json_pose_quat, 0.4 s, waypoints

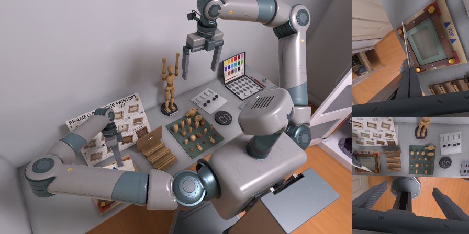R 442 -22 601, 0 0 -100, 0 -100 0, 128. L 416 386 195, -46 2 -89, 87 -18 -46, 0. Base. Camera -121 415 1132, 56 -33 -76, -47 -88 5
{"right": {"position": [0.442, -0.022, 0.601], "rotation": [0.001, 1.000, 0.000, -0.001], "gripper": 0.128}, "left": {"position": [0.416, 0.386, 0.195], "rotation": [0.159, -0.748, -0.619, 0.179], "gripper": 0.000}, "base": [0.000, 0.000, 0.000]}

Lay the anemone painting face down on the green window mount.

{"right": {"position": [0.442, -0.022, 0.600]}, "left": {"position": [0.418, 0.400, 0.168], "rotation": [0.161, -0.646, -0.724, 0.179]}}
